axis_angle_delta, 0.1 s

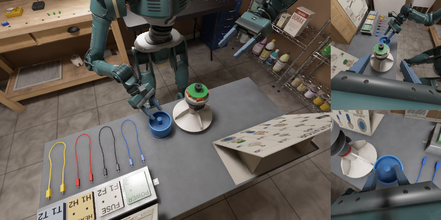R 445 -187 132, 53 38 -76, 58 -82 -1, 46. L 421 123 346, 8 -77 -63, -99 1 -14, 84. Base. Camera 792 -253 676, -53 17 -83, 35 94 -3

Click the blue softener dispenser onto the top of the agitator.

right position: 0.0 0.0 0.0
left position: -0.2 1.2 0.7; rotation: -0.35 0.37 0.86 9.9; gripper: 8.7
